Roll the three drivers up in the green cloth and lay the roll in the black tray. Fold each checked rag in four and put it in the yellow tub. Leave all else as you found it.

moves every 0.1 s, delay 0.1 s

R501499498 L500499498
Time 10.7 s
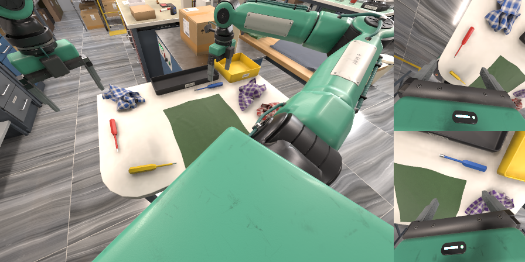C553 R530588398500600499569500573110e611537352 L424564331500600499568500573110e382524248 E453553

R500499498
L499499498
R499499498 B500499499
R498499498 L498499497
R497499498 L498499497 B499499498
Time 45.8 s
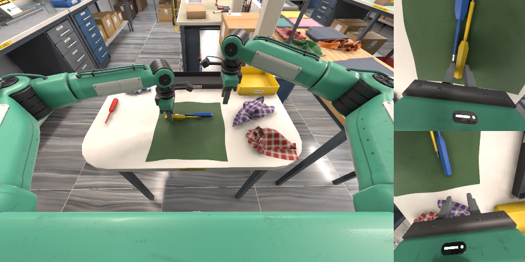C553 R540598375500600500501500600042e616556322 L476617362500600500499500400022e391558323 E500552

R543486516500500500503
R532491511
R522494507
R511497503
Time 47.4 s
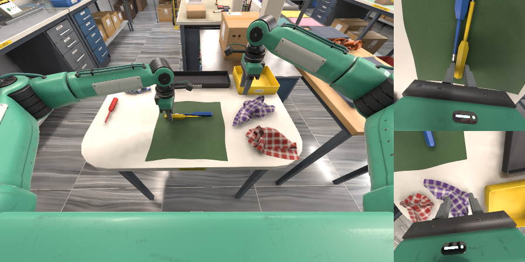C553 R555594381500600499501501600045e622555318 L476617362500600500499500400022e391558323 E500552

L500500499
hold
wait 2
L499495499
L499490499
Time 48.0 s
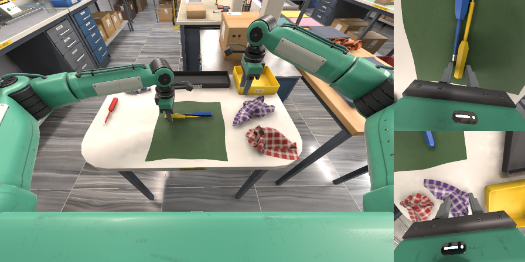C553 R555594381500600499501501600045e622555318 L476617362500600499499499400031e391558323 E500552

L499484499e499489500
L498481499e499488500
Re499497501 L497483500
L495487500500499500503
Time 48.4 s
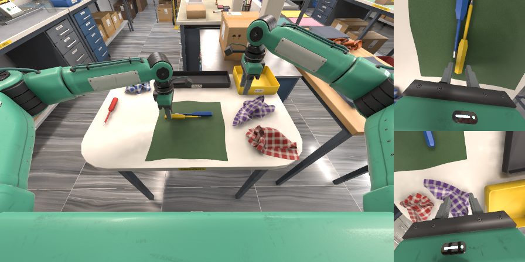C553 R555593381500600499501501600045e622554318 L475610362500600500499500400031e390553323 E500552

L492489501500497500500
L488490502500494500504
L484491504500492500500
L480491505500490500500
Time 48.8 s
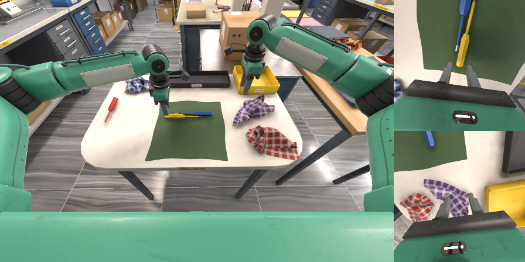C553 R555593381500600499501501600045e622553318 L472606363500600499505499400035e387551321 E500552

L476491507501488500500
L473491508501486500503
L471492508500484500500
L470493509500483500500
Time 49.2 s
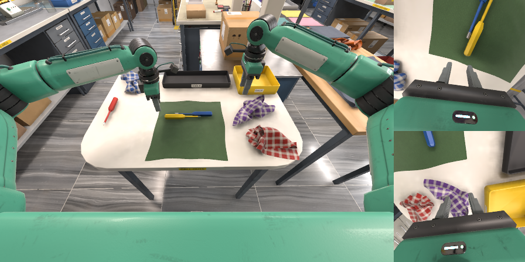C553 R555593381500600499501501600045e622553318 L461602367500600500524500403038e381550316 E500552

L469494510500482500500e486496489
Re497502502 L467494510500482500503
L467494510500481500500
L467496510500481500500
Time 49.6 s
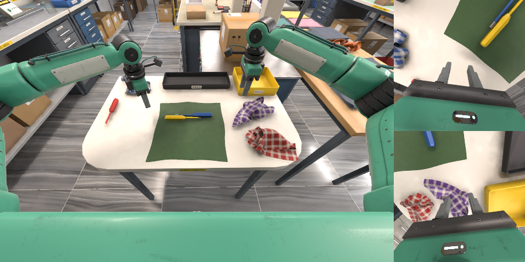C553 R555595381500600499501501600045e622555318 L448602371501600500548500413041e375551311 E500552

L468494511500481500500
L469496509500481501504
L472497509500482501500e495496495
L474497509501483500500
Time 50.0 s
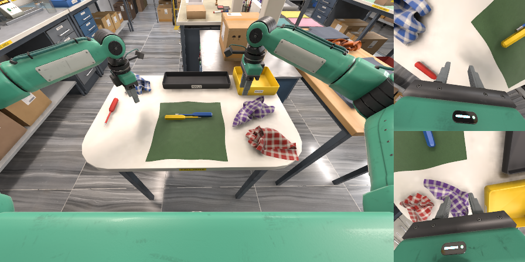C553 R555595381500600499501501600045e622555318 L434600376500600500571500430045e370550307 E500552

L476498508501484500500
L478500506500485500500
L478502507500484500500
L477503508500483500500
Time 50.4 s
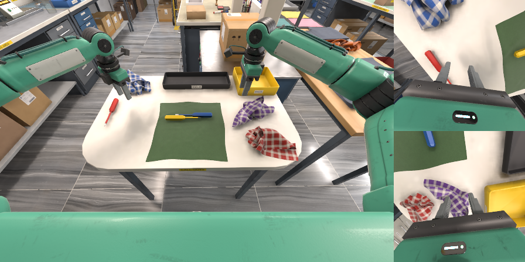C553 R555595381500600499501501600045e622555318 L424600380501600500586499449045e368551304 E500552

L477505508500482500500
L477506508500482501500
L478506507500482501500
L480506507501483500500
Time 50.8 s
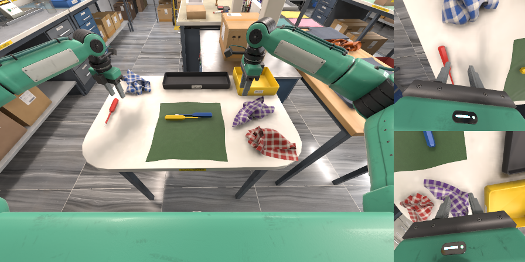C553 R555595381500600499501501600045e623555318 L414603384500600500596500473045e367552303 E500552

Re499501501 L481507507501484500500e500501500
L483507506500485500500
L486505505500488500500
L489503503500491500500
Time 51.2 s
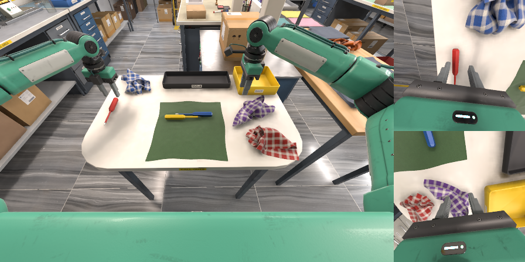C553 R555594381500600499501501600045e623554318 L406605387500600500600500496045e366551302 E500552

L493502501500494500500
L497501501501496500500
L500500500
hold
